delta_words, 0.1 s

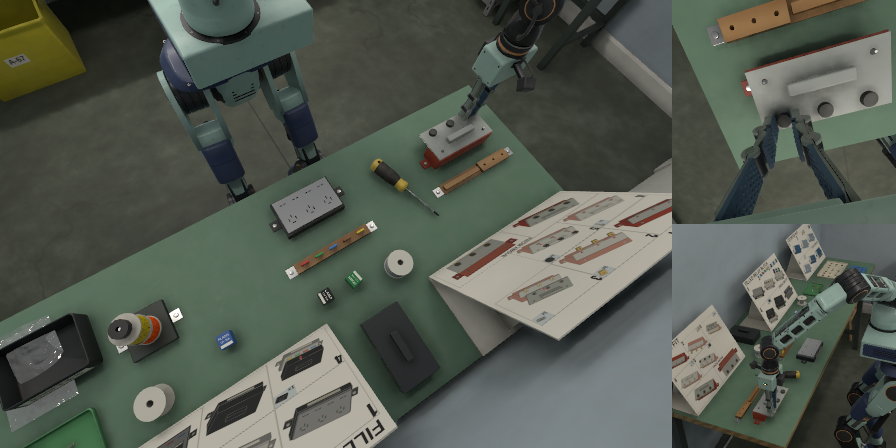R 366 632 532, 0 100 0, -85 0 -52, 20. Base. Camera 701, 4 94 33, 100 -5 0

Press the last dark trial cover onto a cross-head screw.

R right 1 up 2 near 1 tipaway 0 open 9 B500500500
